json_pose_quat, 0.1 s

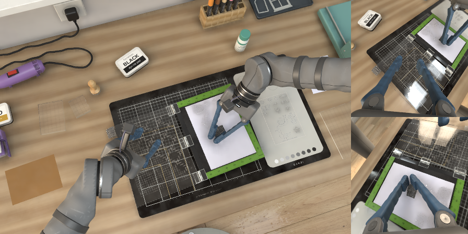R 452 -290 795, -15 63 -76, 97 24 0, 4. L 556 -118 842, 20 -61 -77, -95 -31 0, 44. Camera 345 -25 1768, 22 -20 -95, -61 -79 3
{"right": {"position": [0.452, -0.290, 0.795], "rotation": [0.270, -0.579, -0.740, -0.213], "gripper": 0.004}, "left": {"position": [0.556, -0.118, 0.842], "rotation": [0.201, 0.761, -0.551, 0.276], "gripper": 0.044}}

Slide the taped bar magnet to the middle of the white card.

{"right": {"position": [0.448, -0.291, 0.796], "rotation": [0.289, -0.506, -0.792, -0.182], "gripper": 0.007}}
